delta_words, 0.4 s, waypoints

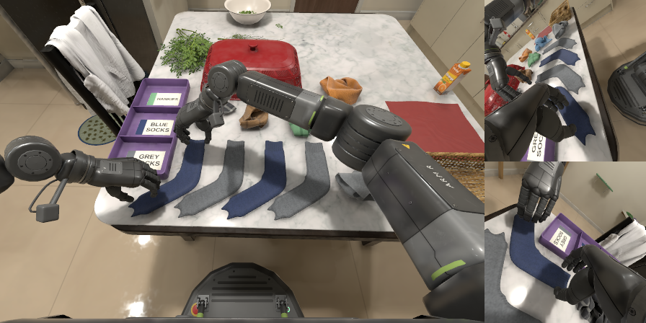R -133 487 394, 1 100 -1, -100 1 3, 42, tips 15 17 124, 21 74 125, 4 75 125, -12 77 122, -28 79 109. L -256 501 225, 0 100 0, -95 0 -31, 40, tips 15 -19 125, 21 -74 125, 4 -74 125, -12 -76 122, -28 -78 109. Base. Head 0 52. Camera 560, 0 84 55, 100 0 0

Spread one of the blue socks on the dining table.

R left 21 down 36 away 1 tipaway 0 open 2t500500500i500503500m500502500r500500500l500500500 L down 22 near 1 close 1t500500500i500500500m500500500r500500500l500499500 B500500500 E499499
